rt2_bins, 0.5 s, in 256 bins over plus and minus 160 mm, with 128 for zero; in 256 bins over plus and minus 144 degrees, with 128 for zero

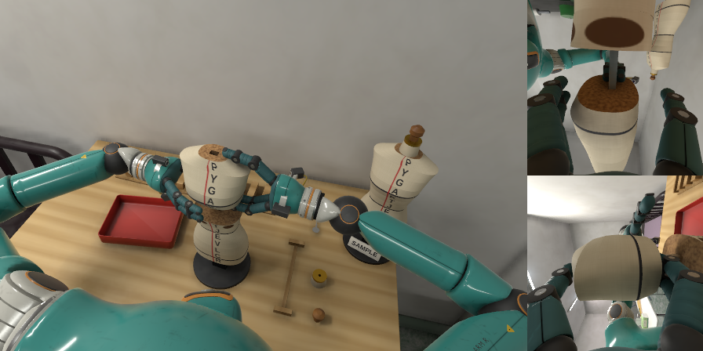R 379 69 332, 4 100 2, 2 1 -100, 105, tips 0 -65 146, 12 56 146, -12 57 146. L 384 112 286, -4 -100 1, 100 -4 1, 126, tips 0 75 145, 12 -74 147, -12 -74 147. Base. Camera -83 -126 834, 69 19 -70, 31 -95 5

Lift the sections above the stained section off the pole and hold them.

0 127 128 159 128 128 128 73 128 128 128 128 128 128 128 128 128 128 128 128 128 128 128 0 128 128 128 128 128 128 128 128 128 128 128 128
